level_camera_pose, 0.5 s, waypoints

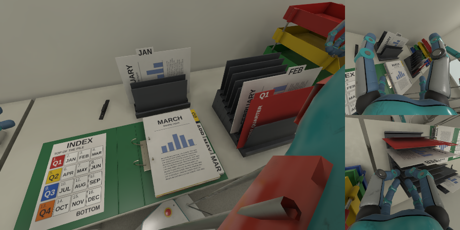R 508 203 411, -36 89 -29, -82 -16 55, 19, tips 0 -16 123, 16 0 123, 0 16 123, -17 0 123. L -310 140 154, 52 18 84, 9 -98 16, 126, tips 0 73 123, 73 0 123, 0 -73 123, -73 0 123. Base. Head -40 52. Camera 1215, 0 79 62, 100 0 0
R627551353464589471418484555019t500500500i500500500m500500500r500500500 L423535288552518584509402516126t500500500i500500500m500500500r500500500 B500500500 E500500

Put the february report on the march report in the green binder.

R621565347463589471418484555019
